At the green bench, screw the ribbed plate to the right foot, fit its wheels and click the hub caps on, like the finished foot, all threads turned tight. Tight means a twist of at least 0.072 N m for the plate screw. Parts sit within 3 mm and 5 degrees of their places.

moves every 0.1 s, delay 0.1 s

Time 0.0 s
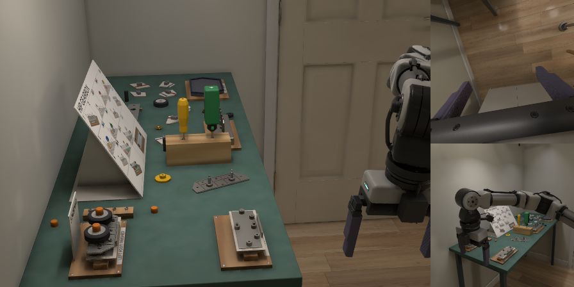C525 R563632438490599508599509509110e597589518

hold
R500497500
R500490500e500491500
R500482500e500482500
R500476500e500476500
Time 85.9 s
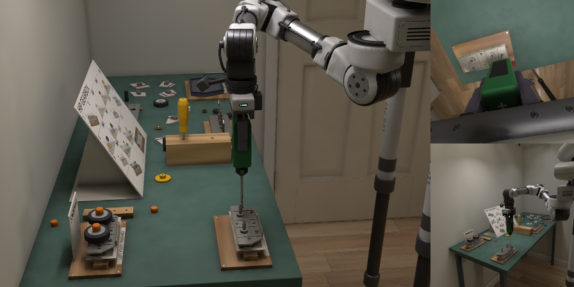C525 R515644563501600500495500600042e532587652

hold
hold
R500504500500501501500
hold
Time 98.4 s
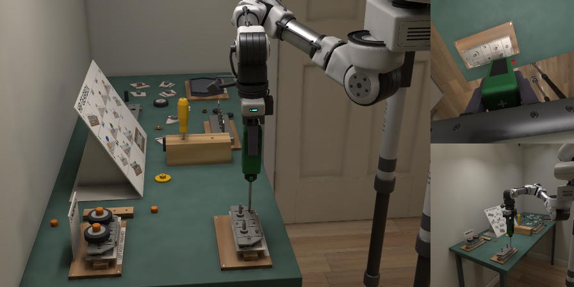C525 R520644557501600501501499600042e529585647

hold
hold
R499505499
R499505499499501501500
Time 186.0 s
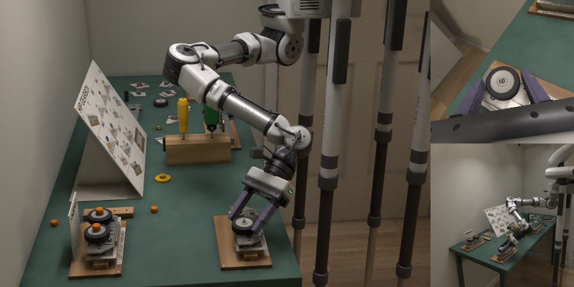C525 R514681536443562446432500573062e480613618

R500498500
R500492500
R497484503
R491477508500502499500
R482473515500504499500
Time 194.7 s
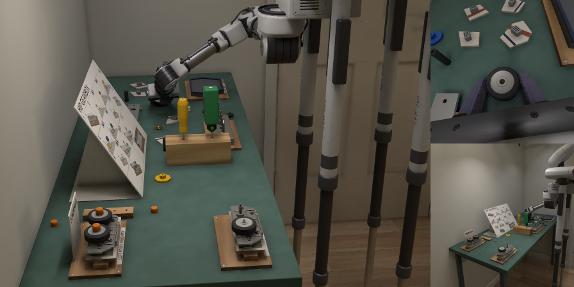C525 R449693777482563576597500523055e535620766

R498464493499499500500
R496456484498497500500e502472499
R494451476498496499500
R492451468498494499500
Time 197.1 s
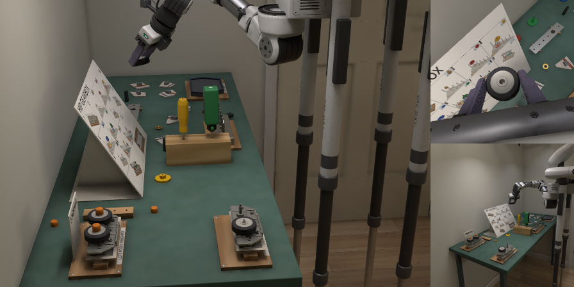C525 R446624667445578529547500588055e495580741

R521494443500483500500e475490466
R523495443500483501500e476490465
R525496444500483501500e478489463
R528499445500482501500e478493461
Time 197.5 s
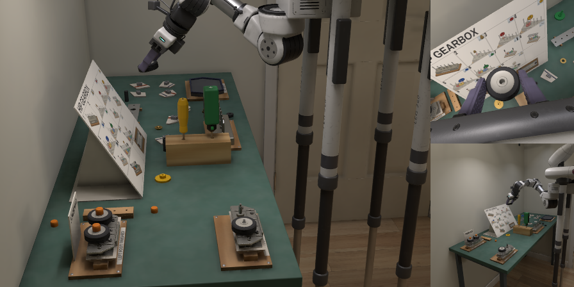C525 R454621644439578516525499597055e485575727

R531501446500482501500e472505457
R533503447499482501500e473507454
R534504448499483502500
R535506450500483503500
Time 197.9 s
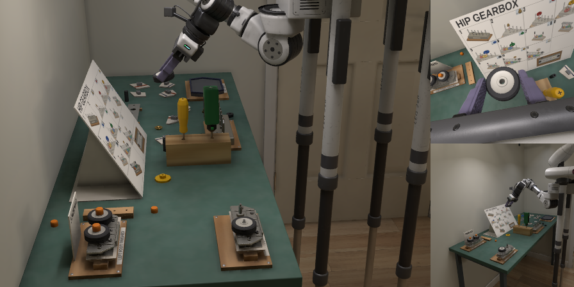C525 R467622622436577500500500600055e475575709

R537508452500482503500e485503448
R539511453499482503500e483512446
R540514455499483503500
R541516457499484503500
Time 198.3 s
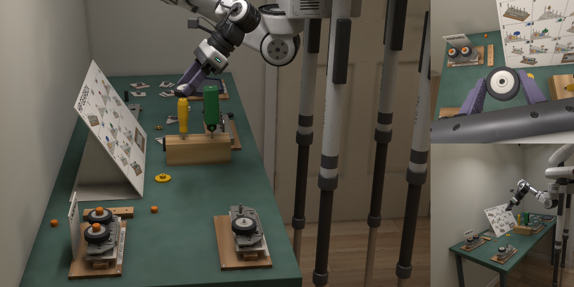C525 R482625602434574484476500597055e468575688

R542518459498484503500
R542521461498484503500e500510444
R542524463498484503500e501521441
R542529465498485503500
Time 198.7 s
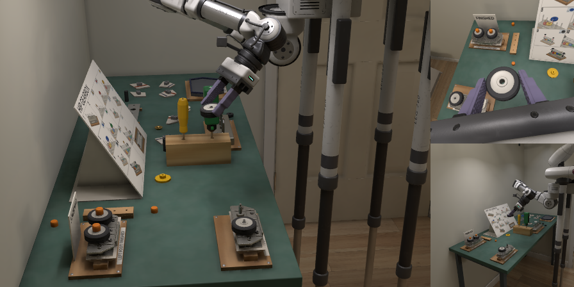C525 R498633586436570468455500589055e468576665

R541532467498487503500
R538536470497488503500
R536540474497489503500
R531545478498490502500
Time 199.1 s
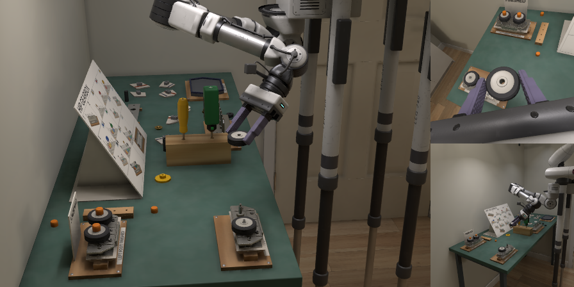C525 R514647573440566455440500580055e471583642

R526547482499492502500e520519458
R519544488499495501500e517515467
R513537493499497501500
R507528496499498500500
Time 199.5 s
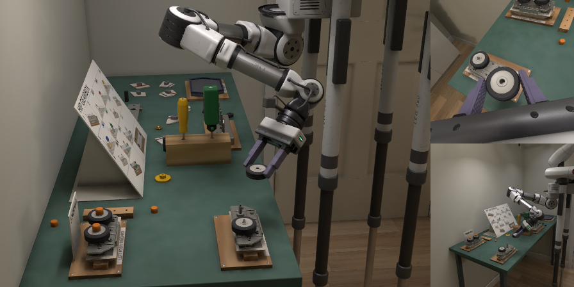C525 R524665566442563448433500574055e479591625

R503519498
R502510499
hold
R500500500
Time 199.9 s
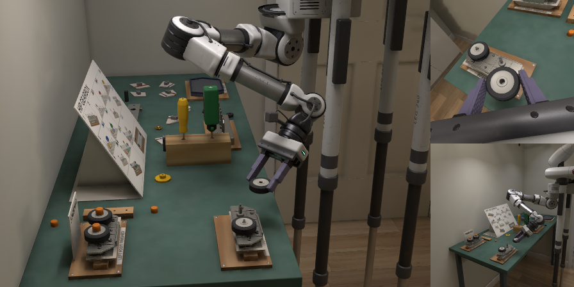C525 R525672565443563447432500573055e480596620

hold
hold
hold
R495499495
R490499490
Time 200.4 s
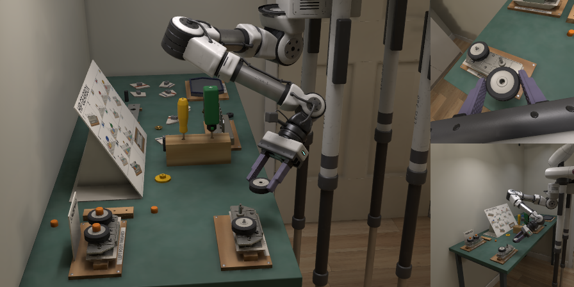C525 R525672565443563447432500573055e480596620

R485499485
R482499483
R480499481
R481499482
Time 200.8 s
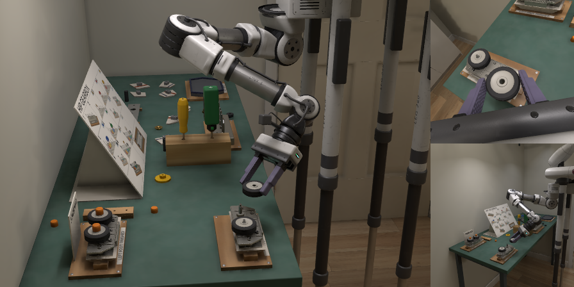C525 R520671560443563447432500573055e478595623

R484501485e498496505
R488503488
R494504493
R497505498
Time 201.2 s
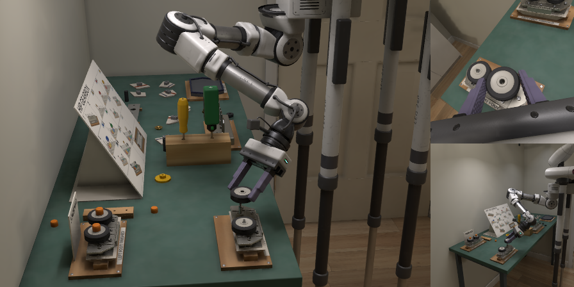C525 R513672554443563447432500573055e477594626

R500503500
hold
hold
hold
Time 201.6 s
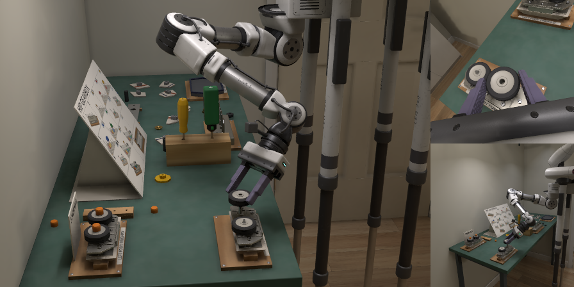C525 R513673553443563447432500573055e477595625

R500501500
R500503500
R500505500
R500505501
R500506500
